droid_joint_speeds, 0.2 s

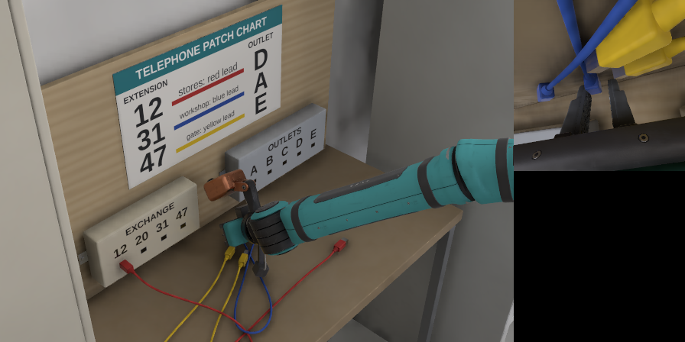R joints -33 9 115 -76 32 99, 759 322 18, 81 -8 -58, 10 100 0, 22. Camera -180 904 955, 67 -46 -58, -57 -82 0

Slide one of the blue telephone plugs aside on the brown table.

[-0.04, -0.10, -0.04, 0.20, 0.12, -0.21, 0.72]
